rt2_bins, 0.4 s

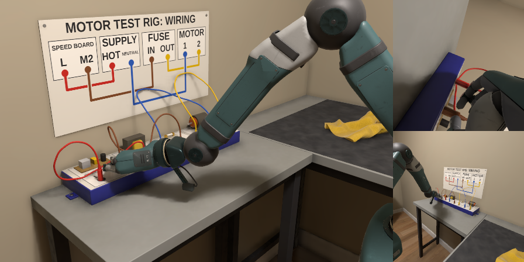R 714 83 62, 81 -44 -38, 51 86 8, 8, tips 17 30 106, 18 61 108, 7 45 62. Base. Camera 143 715 459, 46 -82 -35, -87 -49 0

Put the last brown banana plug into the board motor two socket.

0 114 138 138 154 132 125 227 128 126 128 128 131 128 128 127 135 128 128 128
